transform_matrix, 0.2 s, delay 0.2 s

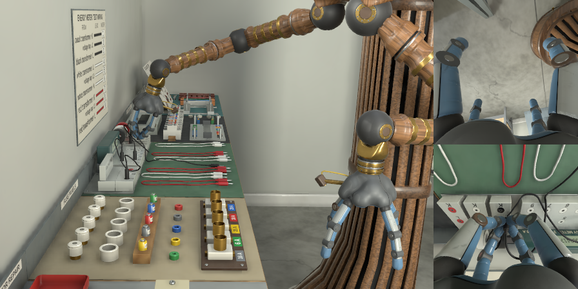R 803 -329 82, 31 -1 -95, 67 72 21, 9, tips 0 -13 177, 14 0 177, 1 15 177, -14 -1 177. L 158 597 51, 0 0 -100, 45 -89 0, 195, tips 0 110 179, 110 0 179, 0 -110 179, -110 0 179. Base. Camera 550 1700 576, -3 -97 -25, -100 3 3
right matrix: -0.679 0.666 0.308 0.803 0.699 0.715 -0.005 -0.329 -0.224 0.212 -0.951 0.082; gripper: 0.009; thumb: 0.000 -0.013 0.177; index: 0.014 0.000 0.177; middle: 0.001 0.015 0.177; ring: -0.014 -0.001 0.177
left matrix: 0.893 0.450 0.003 0.158 0.450 -0.893 -0.002 0.597 0.002 0.003 -1.000 0.051; gripper: 0.195; thumb: 0.000 0.110 0.179; index: 0.110 0.000 0.179; middle: 0.000 -0.110 0.179; ring: -0.110 0.000 0.179
base: 0.000 0.000 0.000

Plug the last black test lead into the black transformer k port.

right matrix: -0.680 0.666 0.308 0.798 0.699 0.716 -0.005 -0.336 -0.224 0.212 -0.951 0.082; gripper: 0.000; thumb: 0.000 -0.003 0.171; index: -0.002 0.000 0.167; middle: 0.000 -0.001 0.168; ring: 0.003 0.000 0.167
